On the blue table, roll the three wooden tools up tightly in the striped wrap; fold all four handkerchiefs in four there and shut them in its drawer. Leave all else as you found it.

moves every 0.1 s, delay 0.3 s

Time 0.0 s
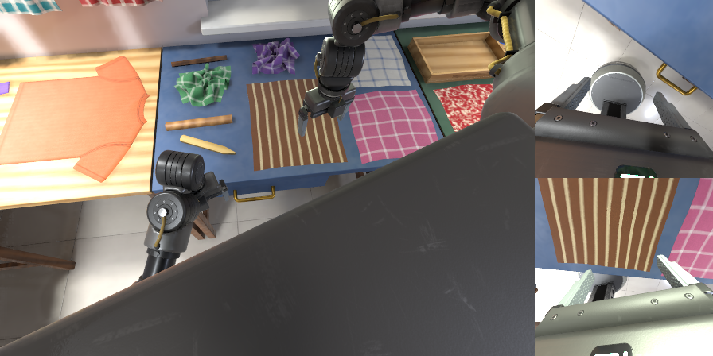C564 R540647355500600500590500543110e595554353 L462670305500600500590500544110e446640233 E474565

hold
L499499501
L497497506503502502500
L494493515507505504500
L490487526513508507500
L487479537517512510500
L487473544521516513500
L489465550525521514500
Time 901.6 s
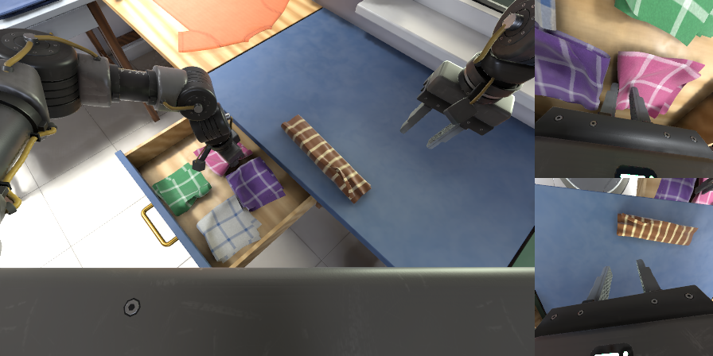C561 R573600322486599508416484552044e638519293 L478668351510598517432495573021e419569327 E500562

L502498498499500499500
L503495496
L504492496
L503490496
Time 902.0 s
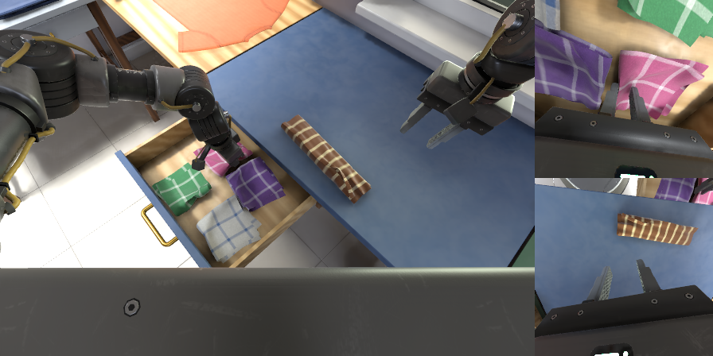C561 R573600322486599508416484552044e638519293 L478668351512598515432498573021e418569326 E500562

L502489497
L501488498
L500486498
L499482498
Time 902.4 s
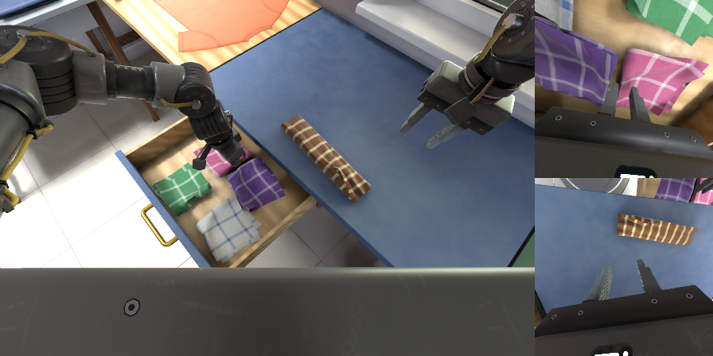C561 R573600322486599508416484552044e638519293 L480665349513598514432498573021e418568327 E500562

L497474497e495479502
L496465497
L496461496
L496464496
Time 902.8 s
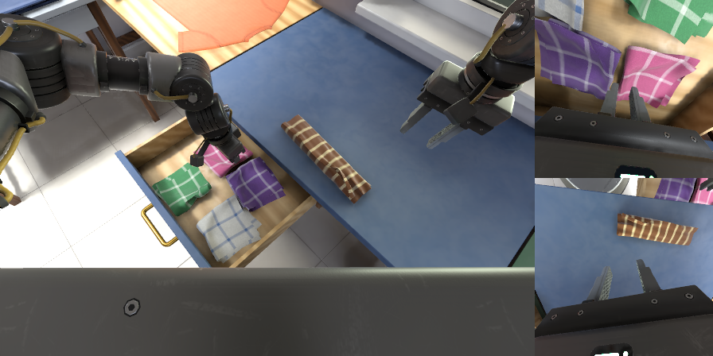C561 R573600322486599508416484552044e638519293 L479659348513598514432498573021e417564327 E500562

L497478497
L499491499
hold
hold
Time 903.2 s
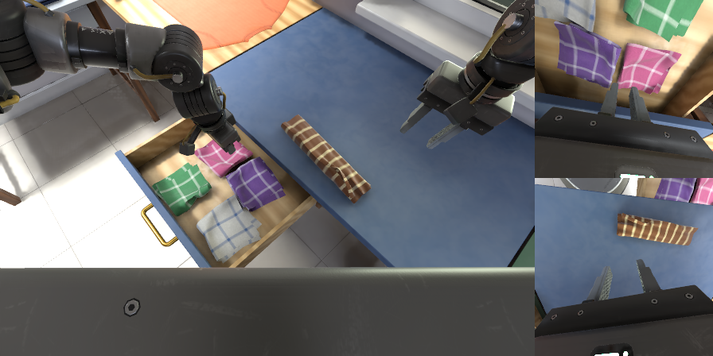C561 R573600322486599508416484552044e638519294 L478645347513598515432498573021e414554328 E500562

L487507494498500502500
L474514487496500504500
L464520482494500505500
L463522481494500504500
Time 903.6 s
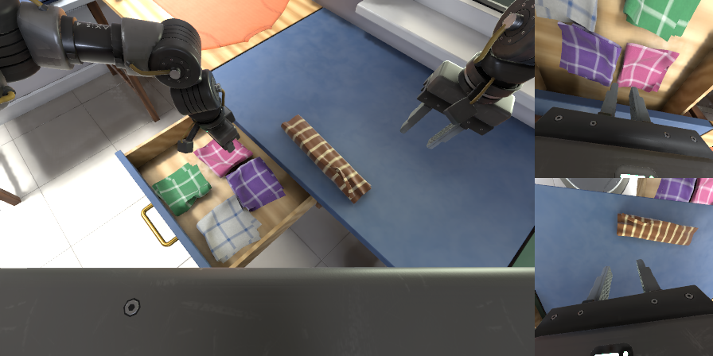C561 R573600321486599508416484552044e638519293 L478644347513598514432498573021e413552327 E500562

L465525482494500504500
L469526484495500504500
L474526487496500504500
L478525490497500504500
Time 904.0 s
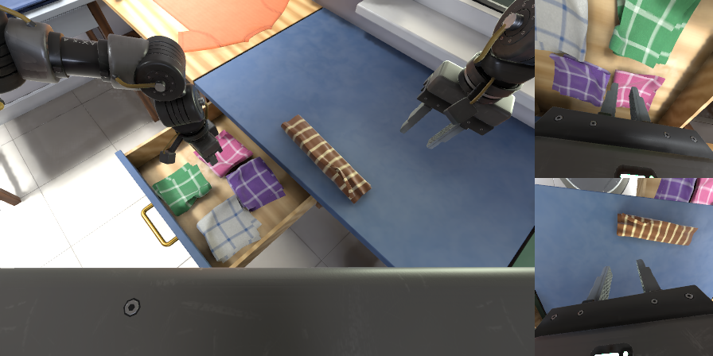C561 R573600322486599508416484552044e638519293 L464652340507600507432500574021e407556325 E500562

L485522493498500503500e498509498
L490518496
L495514498499500501500
L496512498
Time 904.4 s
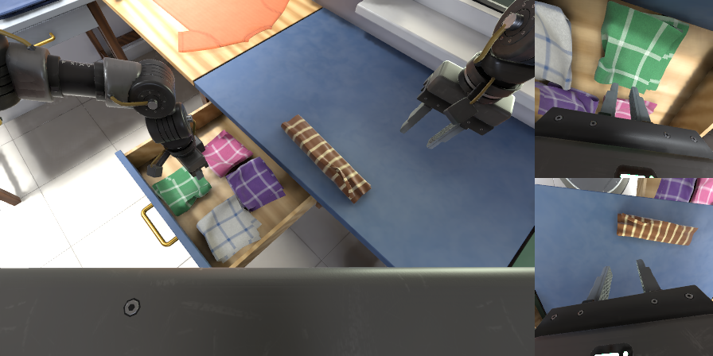C561 R573600322486599508416484552044e638519293 L454662335502600501432500573021e402562323 E500562

L498509499
L499508500
L500505500
L500504500
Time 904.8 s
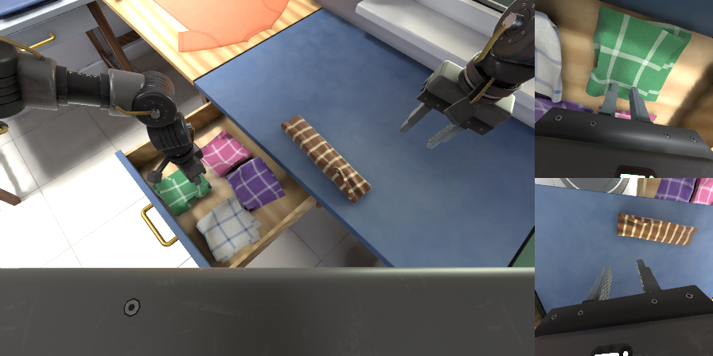C561 R573600322486599508416484552044e638519293 L452668334500600500432500573021e402565322 E500562

L499501501
L498501502
L497500504
L495500505
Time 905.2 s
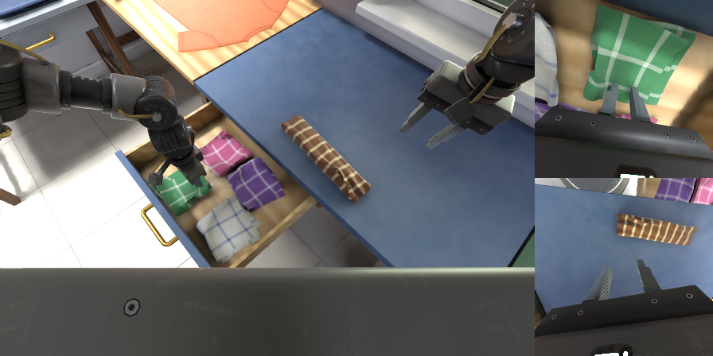C561 R573600322486599508416484552044e638519293 L452670334500600500432500573021e402566322 E500562

L494499506
L494499506
L495500505
L496499504
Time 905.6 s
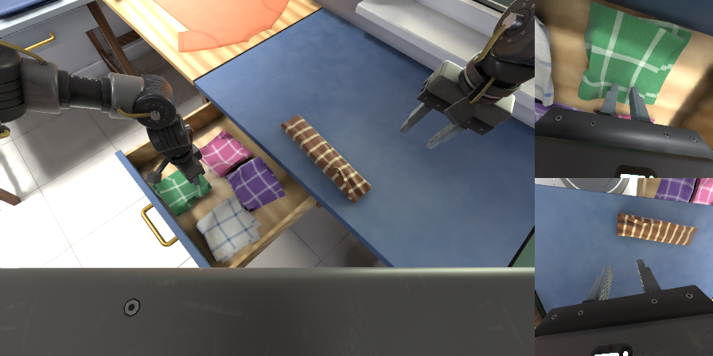C561 R573600322486599508416484552044e638519293 L450670336500600500432500573021e402566322 E500562

L497494502
L498488500
L497480497
L496475494
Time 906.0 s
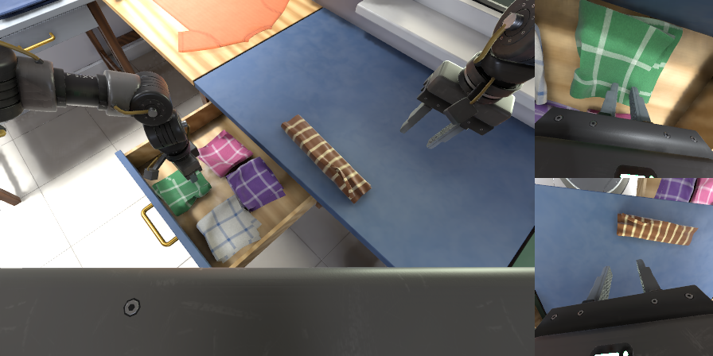C561 R573600322486599508416484552044e638519293 L448669338500600500432500573021e401566321 E500562

L496473492
L496476492
L497485495
hold
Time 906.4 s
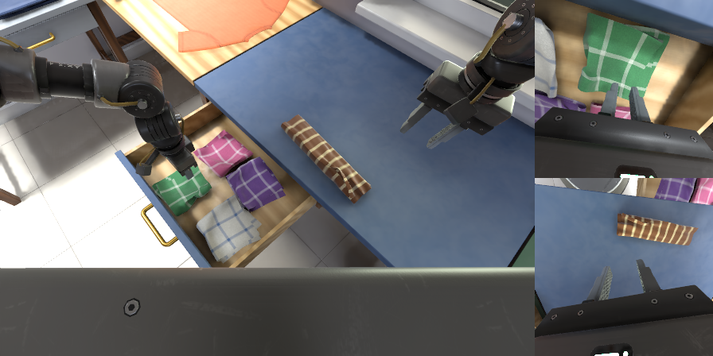C561 R573600322486599508416484552044e638519293 L447661336500600501432500573021e398561321 E500562

L500500499
hold
hold
L505509498
L510517497
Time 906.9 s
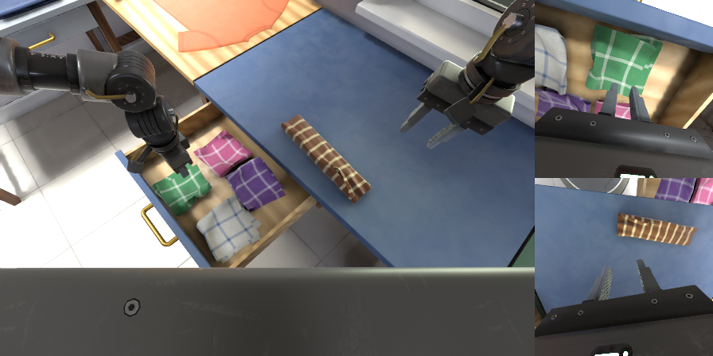C561 R573600321486599508416484552044e638519293 L446656335500600500432500573021e395557320 E500562

L513524496
L513524497
L509523498
L505518499
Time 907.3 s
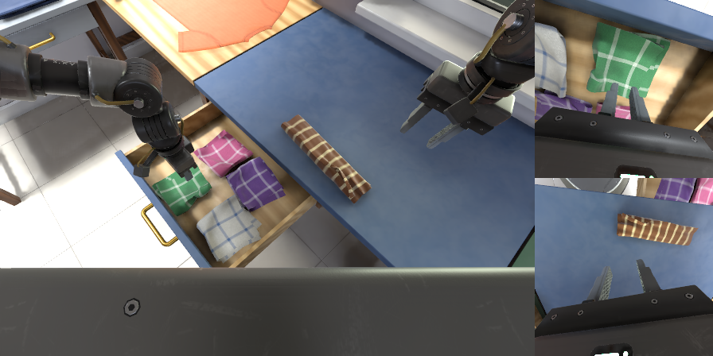C561 R573600322486599508416484552044e638519294 L449660334500600500432500573021e397560321 E500562

L502512500
L501508500
L500504500
hold
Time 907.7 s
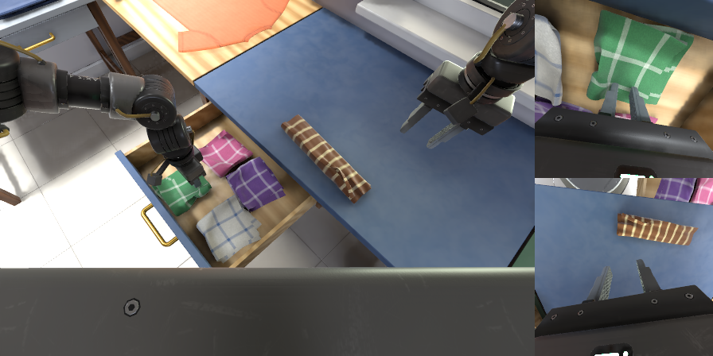C561 R573600322486599508416484552044e638519293 L452669333500600500432500573021e401566322 E500562

L499501500
L497500501
L495500502
L493500504
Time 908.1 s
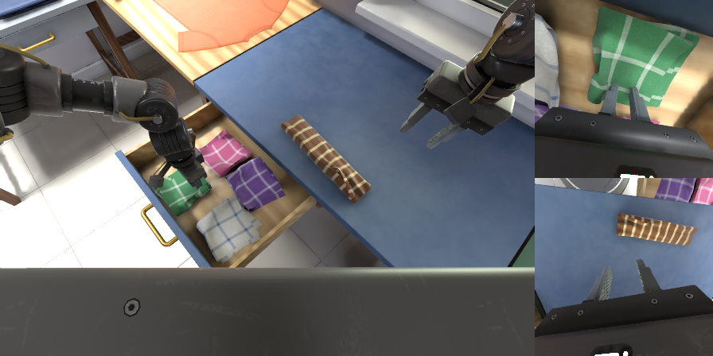C561 R573600322486599508416484552044e638519293 L452670333500600500432500573021e402568322 E500562

L493501504
L493500504
L494500503
L495499502
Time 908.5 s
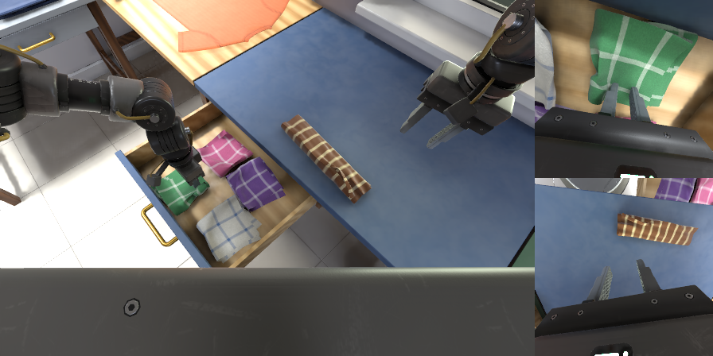C561 R573600322486599508416484552044e638519293 L450670334500600500432500573021e401568321 E500562

L498495501
L499489500
L499479497e498483502
L497472493
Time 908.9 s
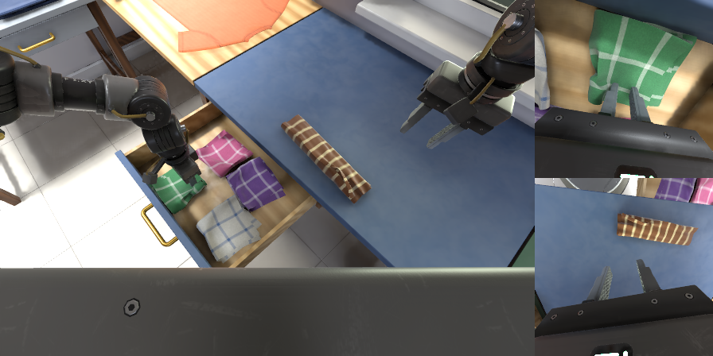C561 R573600322486599508416484552044e638519293 L448670335500600500432500573021e399567320 E500562

L496469489
L495473488
L497483492
hold
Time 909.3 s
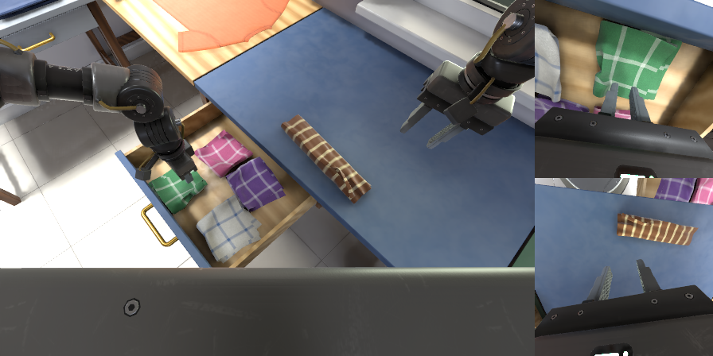C561 R573600322486599508416484552044e638519293 L447662334500600500432500573021e397561321 E500562

L500499500
hold
L500500500
L499494497500500500495
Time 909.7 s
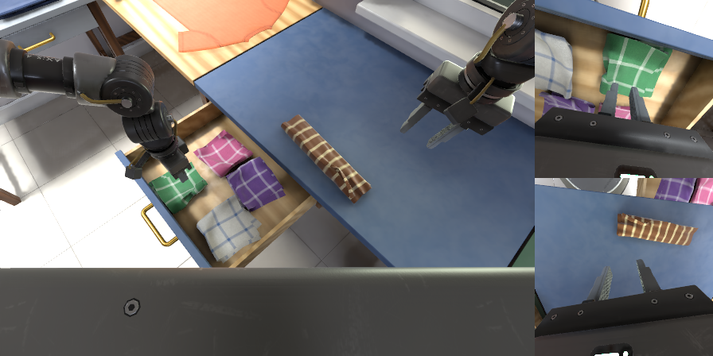C561 R573600322486599508416484552044e638519294 L446656331500600500432500573021e394557320 E500562

L498482491
L496472486500500500489
L495470482
L492476479
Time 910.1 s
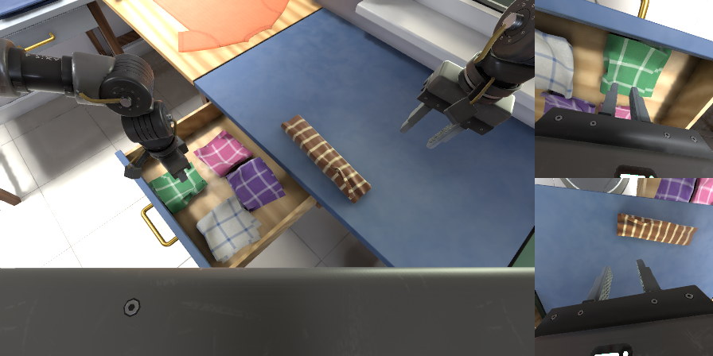C561 R573600321486599508416484552044e638519293 L446654330500600500432500573019e394556320 E500562

L489485476499500501500
L486492472498500502497
L484495469498500502500
L482496467498500502495
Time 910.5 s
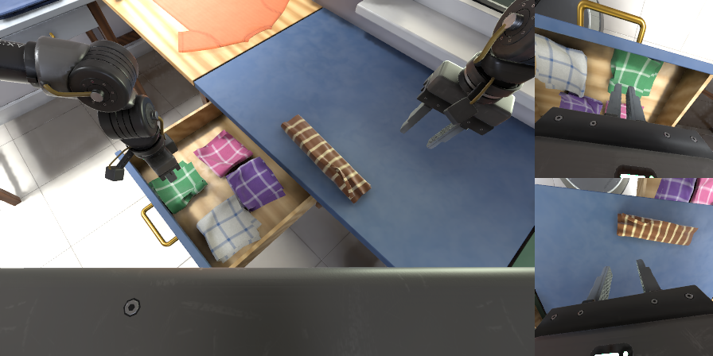C561 R573600322486599508416484552044e638519294 L443644323500600501432500573010e390549318 E500562

L481497467498500502500e490494492
L480502466497500503500e493491495
L479507464496500503500e494497495
L480514466496500503500e493508496
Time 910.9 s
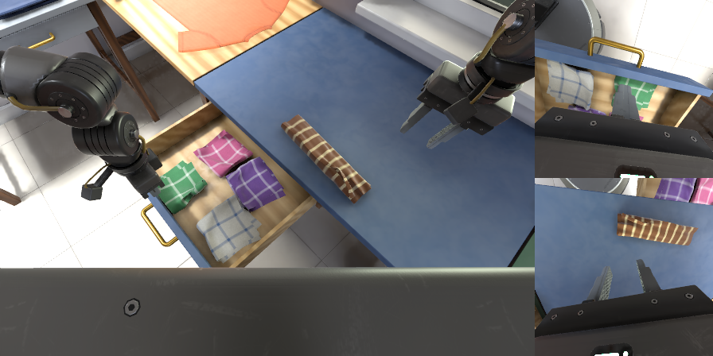C561 R573600322486599508416484552044e638519293 L437642311498600498432500573000e384548314 E500562

L482520471497500503500
L487523479
L493525487499500501500
L497525494
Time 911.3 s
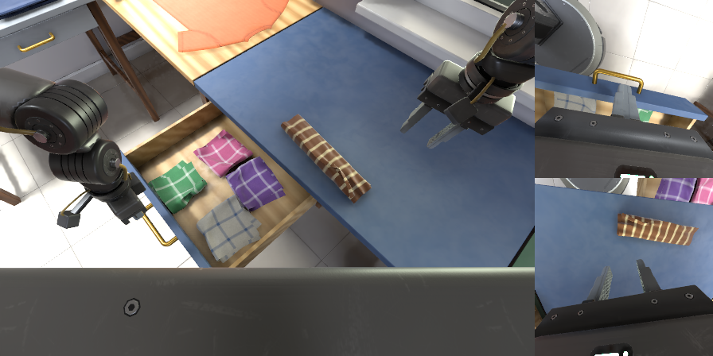C561 R573600322486599508416484552044e638519293 L429645298494600494432500573000e381547312 E500562

L499525497e498526495
L500525499
L500525500
L500523500
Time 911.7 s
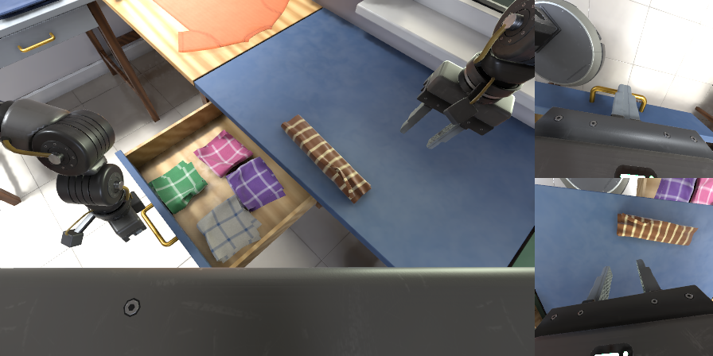C561 R573600322486599508416484552044e638519293 L426655293492599493432500573000e380556310 E500562

L500519500
L500513500
L500507500
hold
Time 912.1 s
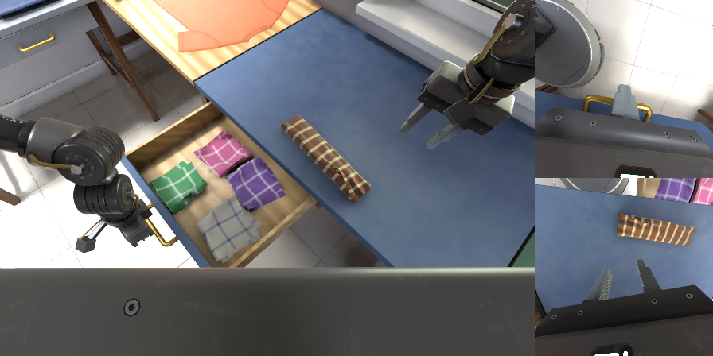C561 R573600322486599508416484552044e638519293 L426665293492599493432500573000e380566308 E500562

hold
hold
L504499503
L507499506501500499500
L509500509
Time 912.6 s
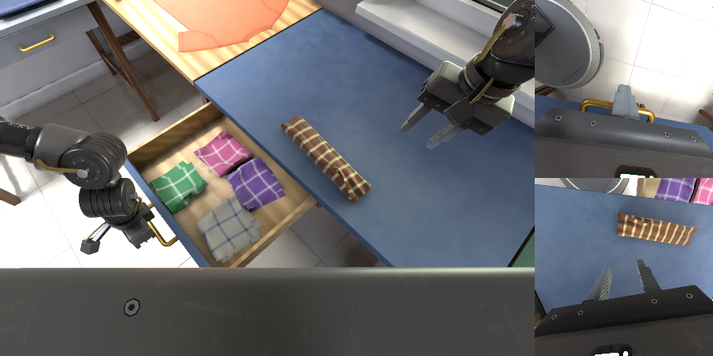C561 R573600322486599508416484552044e638519294 L426668293492599493432500573000e380569308 E500562

L510500509501500499500
L512500511501500499500
L515500514502500498500
L518500517502500497500
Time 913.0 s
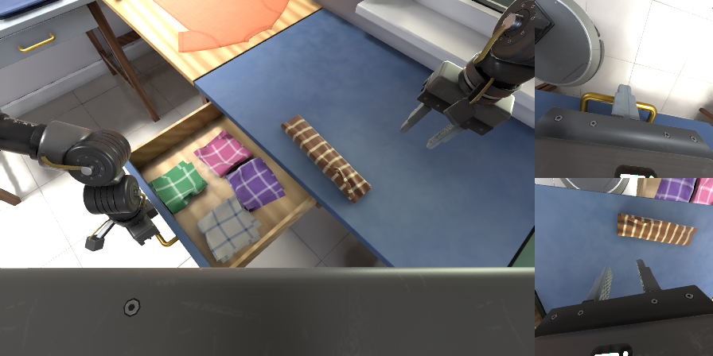C561 R573600322486599508416484552044e638519294 L429667295493600494432500573000e381568309 E500562

L521500519503500497500
L522500521503500497500
L524500522504500497500
L525500523504500496500e515498510
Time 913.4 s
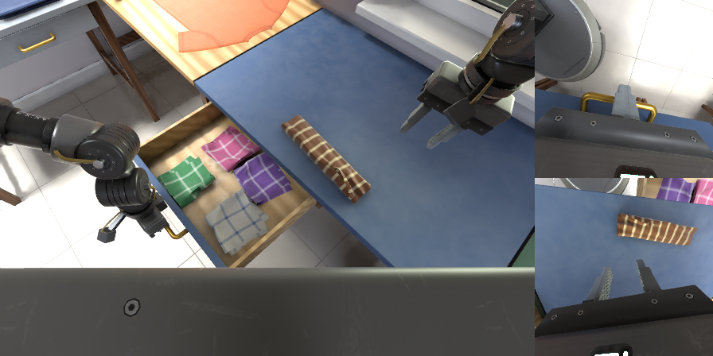C561 R573600322486599508416484552044e638519294 L434667300496600495432500573000e384569312 E500562

L526499524504500496500
L526499524503500496500
L527499525504500496500
L527499525504500496500
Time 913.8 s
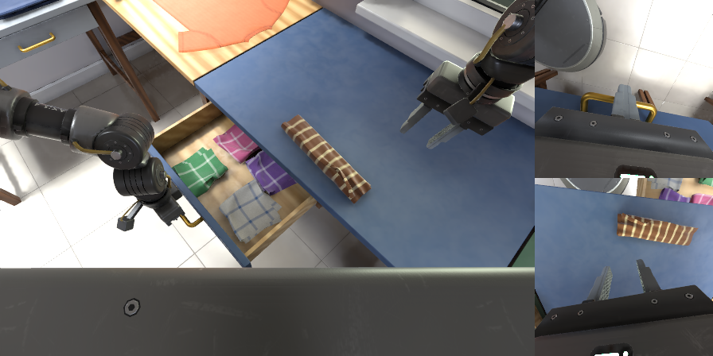C561 R573600322486599508416484552044e638519294 L443668308500600500432500574000e390569315 E500562

L528499526504500496500
L528499526504500496500
L528499526504500496500
L527499525504500496500
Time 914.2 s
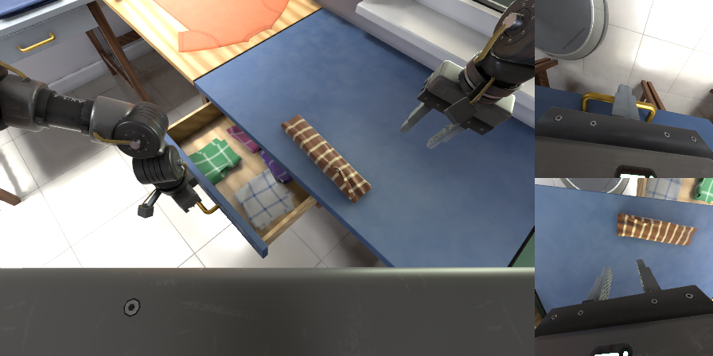C561 R573600322486599508416484552044e638519294 L453668317505600504432500574000e396569319 E500562

L526499524504500496500
L525499523504500496500
L524499522503499496500
L524499521503500497500
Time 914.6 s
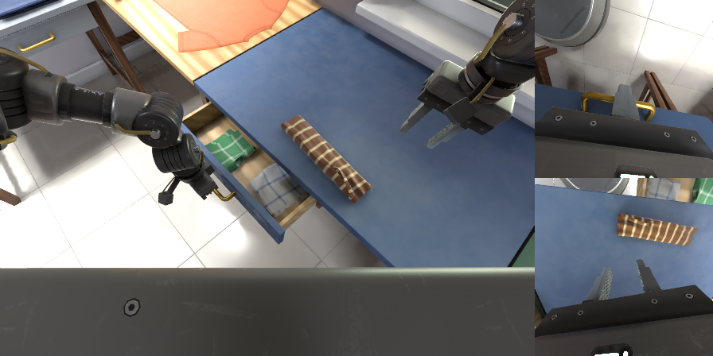C561 R573600322486599508416484552044e638519294 L464668327509599509432500574000e402570321 E500562

L523499521504500497500
L521499519504500496500
L519499517
L516499515502500497500
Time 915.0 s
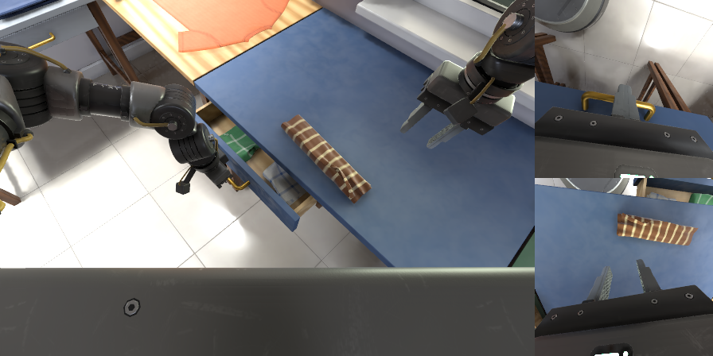C561 R573600322486599508416484552044e638519294 L473668335514598513432500574000e408571323 E500562

L516499514502500498500
L513499512502500498500e509498503
L510499509
L505499505501500499500
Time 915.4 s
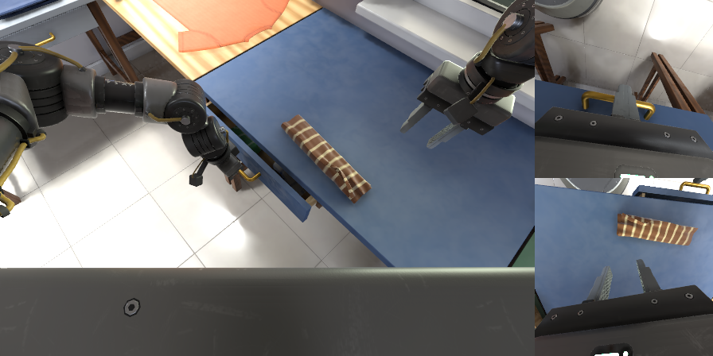C561 R573600322486599508416484552044e638519293 L480668341518597516432500574000e413572325 E500562

L502499502
hold
hold
L503499503
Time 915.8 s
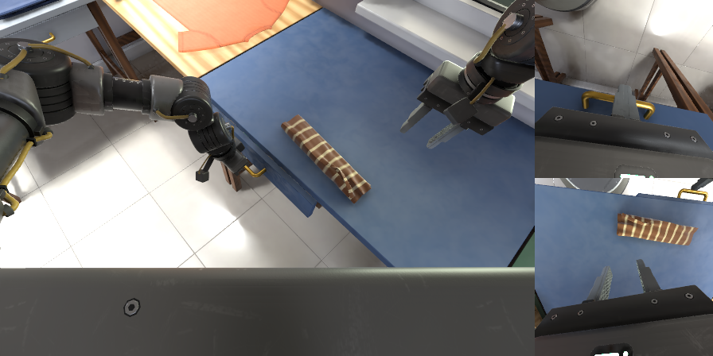C561 R573600322486599508416484552044e638519293 L483668344519597517432500574000e416572325 E500562

L506499506
L508499508
L508499507
L506499506
L505499505
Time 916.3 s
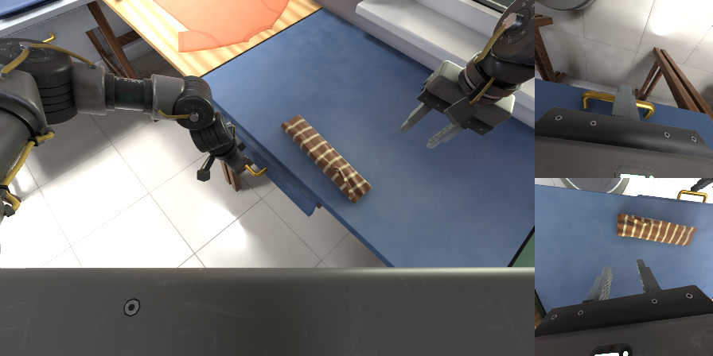C561 R573600322486599508416484552044e638519294 L484668345519597517432500574000e417572326 E500562

L504499504
L503499503
L502499502
hold
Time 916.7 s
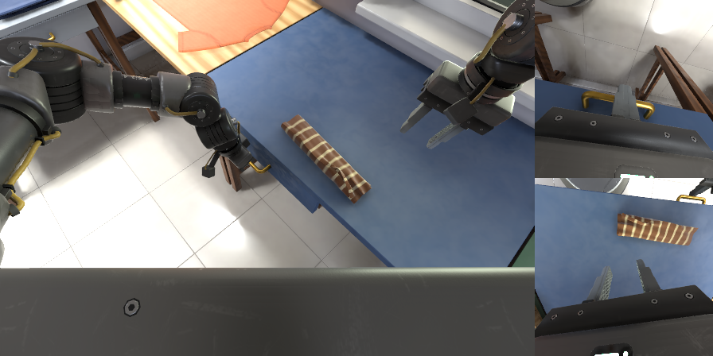C561 R573600322486599508416484552044e638519293 L487668348519597517432500574000e420572326 E500562

L502499503
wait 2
L497499498
L492498493
L485498487500500501500
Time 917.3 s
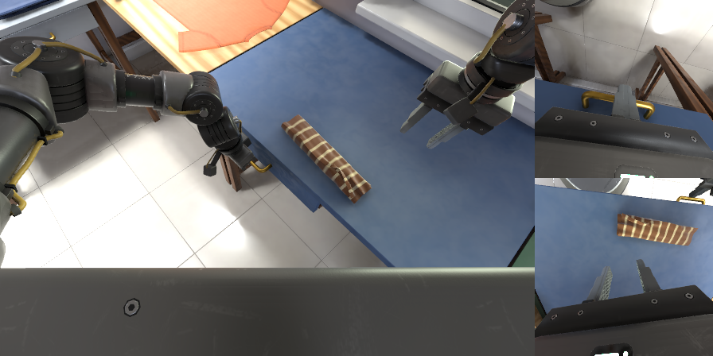C561 R573600322486599508416484552044e638519294 L487668348519597517432500574000e421572327 E500562

L481498482499500502525
L476492480497500503500
L472485478496500504540
L469476478495500505540
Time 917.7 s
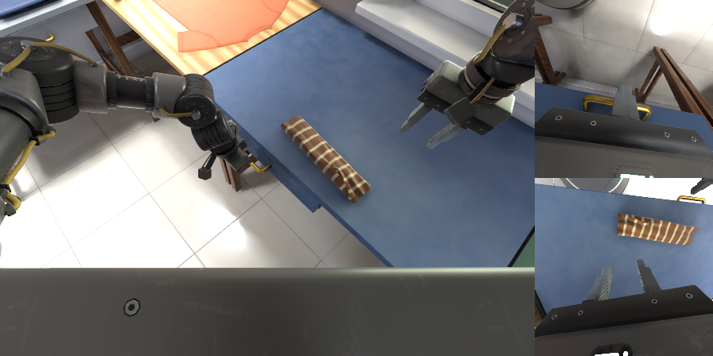C561 R573600321485599508416484552044e638519293 L483667345518597517432500574000e417571326 E500562

L469471478494500506540
L472467482494500506527
L475466486495500505526
L479464489496500505500e489468499
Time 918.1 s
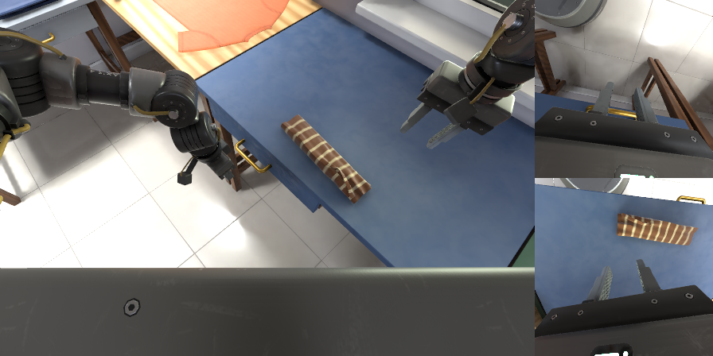C561 R573600321486599508416484552044e638519293 L473660336513598512432500574044e409567325 E500562

Re500499500 L481463491496500505513e492465499
L483462492496500504500
L484465493496500504500e494464497
L486466495497500503500e498461496
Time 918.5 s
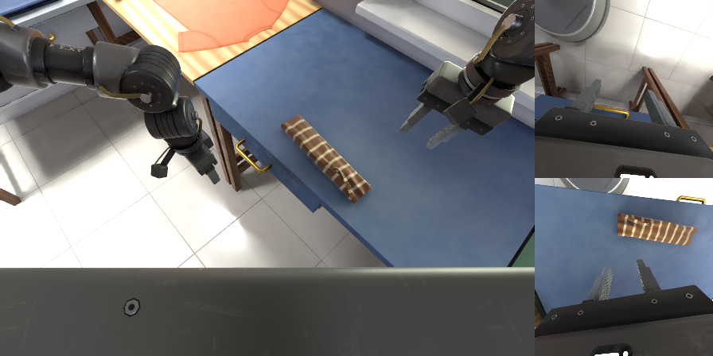C561 R573601322486599508416484552044e638520293 L463647331507600507432500574084e404556324 E500562

L488469496497500503500e496463495
L490473496497500502500e495473494
L492479496498500502500e497476495
L495487498
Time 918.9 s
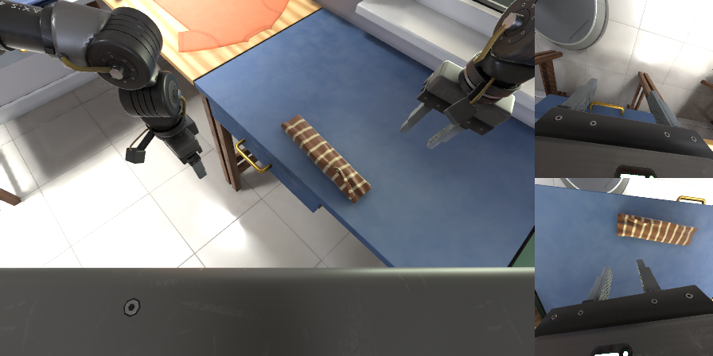C561 R573600322486599508416484552044e638519293 L457633329502600503432500573090e401541323 E500562

hold
hold
hold
hold
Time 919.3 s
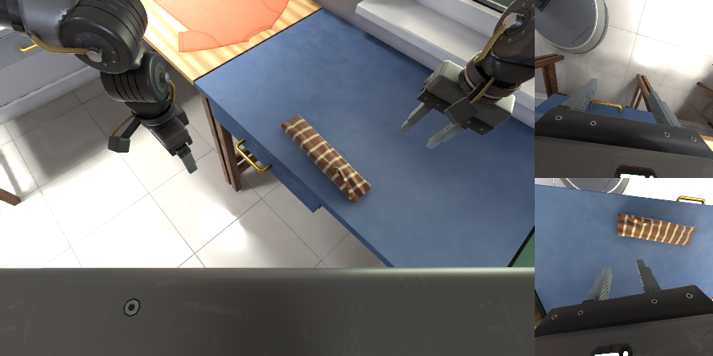C561 R573600322486599508416484552044e638519294 L455625327500600501432500573090e400531321 E500562

hold
hold
hold
hold
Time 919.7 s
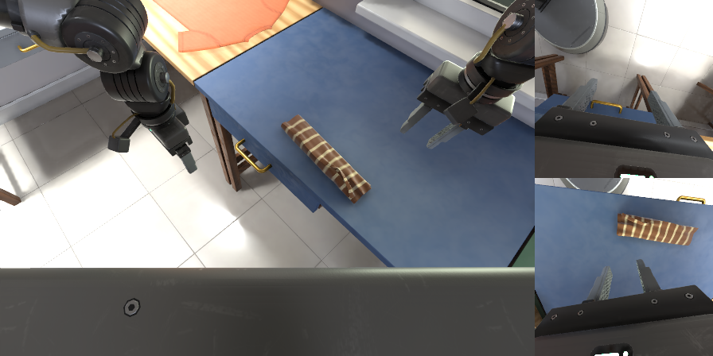C561 R573600321486599508416484552044e638519293 L455625327500600500432500573090e400531321 E500562

hold
hold
hold
hold
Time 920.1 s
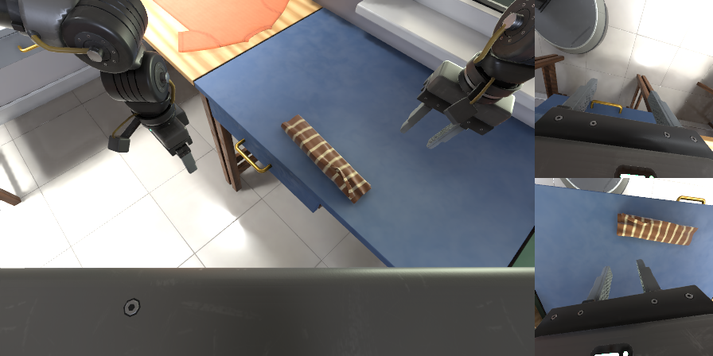C561 R573600322486599508416484552044e638519293 L455625327500600500432500573090e400531321 E500562

done
